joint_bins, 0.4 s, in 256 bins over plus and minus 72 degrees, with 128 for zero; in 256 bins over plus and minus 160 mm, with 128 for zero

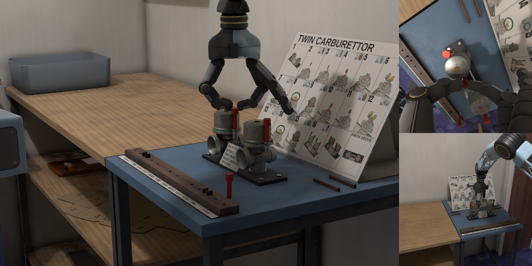R joints -42 52 -48 94 45 56 19, 766 132 929, 0 0 -100, 76 -65 0, 8, tips 0 -17 158, 30 114 165, 0 14 160, -30 114 165. Torso joints 511. Base. Camera -172 -953 1232, 59 77 -24, 79 -62 -3

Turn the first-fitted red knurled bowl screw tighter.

126 130 124 128 132 131 149 0 128 128 128 128 128 128 128 128 128 128 128 128 128 128 128 128
